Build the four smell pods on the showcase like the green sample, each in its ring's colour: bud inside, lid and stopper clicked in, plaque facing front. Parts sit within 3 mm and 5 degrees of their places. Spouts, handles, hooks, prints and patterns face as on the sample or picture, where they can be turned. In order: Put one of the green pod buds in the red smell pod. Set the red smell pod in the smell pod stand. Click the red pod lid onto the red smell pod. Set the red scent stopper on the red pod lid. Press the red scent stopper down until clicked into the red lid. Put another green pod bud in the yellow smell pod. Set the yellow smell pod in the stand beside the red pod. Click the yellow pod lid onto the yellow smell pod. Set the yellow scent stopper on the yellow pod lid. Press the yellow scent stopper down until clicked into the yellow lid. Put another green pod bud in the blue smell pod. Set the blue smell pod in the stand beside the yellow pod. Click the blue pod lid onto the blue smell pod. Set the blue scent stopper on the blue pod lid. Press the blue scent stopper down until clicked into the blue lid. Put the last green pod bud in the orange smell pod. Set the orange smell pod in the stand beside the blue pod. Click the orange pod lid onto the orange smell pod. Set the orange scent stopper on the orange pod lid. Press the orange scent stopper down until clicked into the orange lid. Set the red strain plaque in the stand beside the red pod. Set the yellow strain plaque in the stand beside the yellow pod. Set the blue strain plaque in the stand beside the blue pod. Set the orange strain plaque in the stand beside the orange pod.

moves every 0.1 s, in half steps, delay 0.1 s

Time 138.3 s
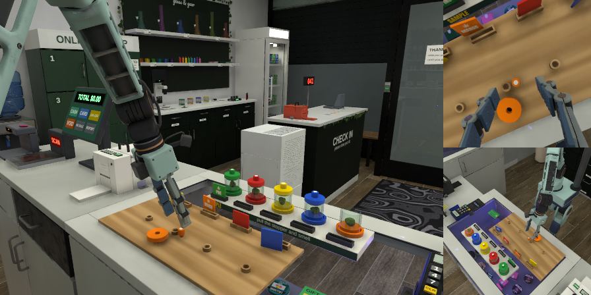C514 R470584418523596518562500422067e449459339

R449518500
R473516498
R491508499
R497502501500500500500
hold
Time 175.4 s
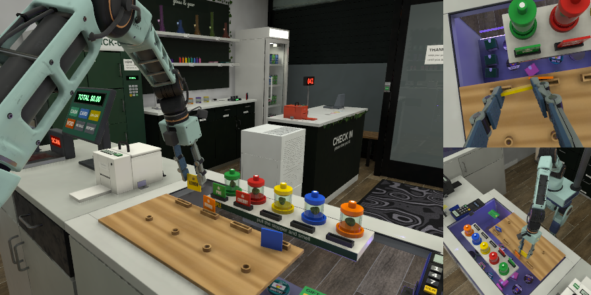C514 R485573457517596524581501441050e462475358

R593492462498504499500
R593492462498506499500
R594492464500506500500e541502475
R594494464500504500500e543504475
R594498461501504498500
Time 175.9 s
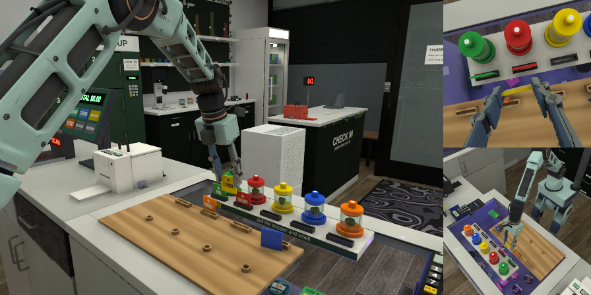C514 R508571448518596523578500437050e470474353

R593504462501506498500
R581516467500506500500
R569528474
R543534484500502500500
R518528494501502498500
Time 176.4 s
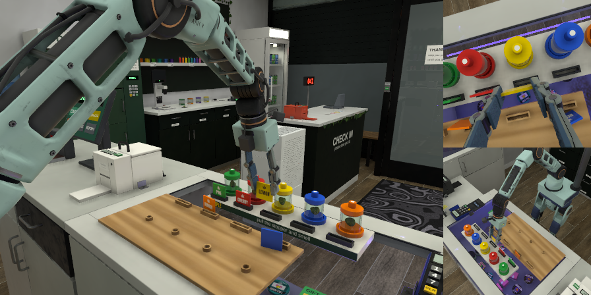C514 R532575438519596522575501434050e481479349

R504516498499502497500
hold
hold
hold
R500512500
